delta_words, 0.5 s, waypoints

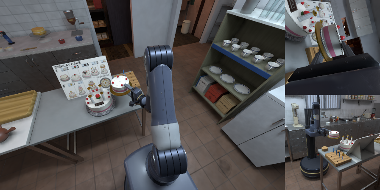R -114 560 536, -75 0 67, 0 -100 0, 59. Base. Camera 779, 0 76 65, 100 0 0

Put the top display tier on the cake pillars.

R left 160 up 40 near 19 cw 1 close 10 B500500500
